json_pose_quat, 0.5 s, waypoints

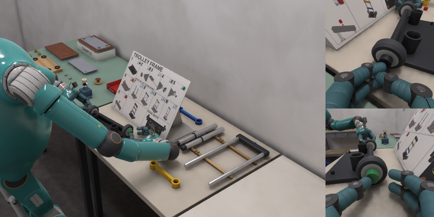R 445 -211 791, -1 99 -15, 100 1 1, 25, tips 0 -21 145, 12 21 147, -12 21 147. L 395 109 785, 38 -76 -52, -90 -44 -1, 0, tips 0 0 138, 12 1 143, -12 2 143. Base. Camera -416 -1443 1823, 54 66 -52, 77 -64 -1
{"right": {"position": [0.445, -0.211, 0.791], "rotation": [0.463, -0.531, -0.540, -0.461], "gripper": 0.025, "thumb": [0.000, -0.021, 0.145], "index": [0.012, 0.021, 0.147], "middle": [-0.012, 0.021, 0.147]}, "left": {"position": [0.395, 0.109, 0.785], "rotation": [0.255, 0.740, -0.461, 0.417], "gripper": 0.000, "thumb": [0.000, 0.000, 0.138], "index": [0.012, 0.001, 0.143], "middle": [-0.012, 0.002, 0.143]}, "base": [0.000, 0.000, 0.000]}

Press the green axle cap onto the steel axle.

{"right": {"position": [0.444, -0.193, 0.791], "rotation": [0.463, -0.531, -0.539, -0.463], "gripper": 0.027, "thumb": [0.000, -0.024, 0.146], "index": [0.012, 0.022, 0.147], "middle": [-0.012, 0.020, 0.147]}, "left": {"position": [0.396, 0.094, 0.786], "rotation": [0.257, 0.739, -0.462, 0.417], "thumb": [0.000, 0.010, 0.143], "index": [0.012, -0.004, 0.147], "middle": [-0.012, -0.004, 0.147]}}
